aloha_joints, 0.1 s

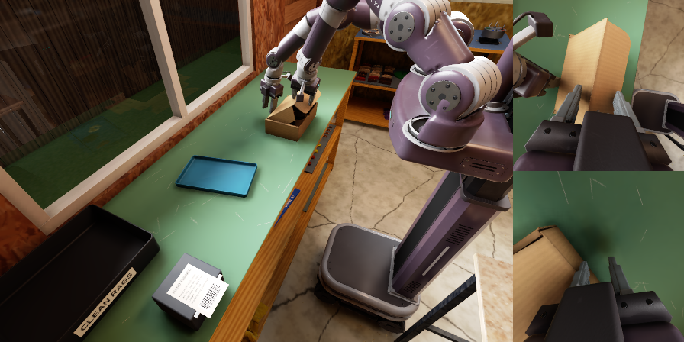R joints -4 77 -3 60 -1 38 -63, 627 -157 69, 14 0 -99, 91 -38 13, 38. L joints -31 53 -3 103 -99 -19 40, 467 -133 157, 17 -47 -87, -98 1 -20, 60. Torso joints 804. Base. Camera 203 791 648, 34 -65 -68, -90 -44 -4
[-0.534, 0.930, -0.053, 1.794, -1.720, -0.324, 0.696, 0.64, -0.064, 1.338, -0.050, 1.052, -0.023, 0.663, -1.096, 0.40, 0.804, 0.000, 0.000, 0.000]

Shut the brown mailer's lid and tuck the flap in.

[-0.527, 0.934, 0.014, 1.755, -1.494, -0.302, 0.426, 0.64, -0.064, 1.337, -0.044, 1.058, -0.023, 0.651, -1.097, 0.40, 0.804, 0.000, 0.000, 0.000]
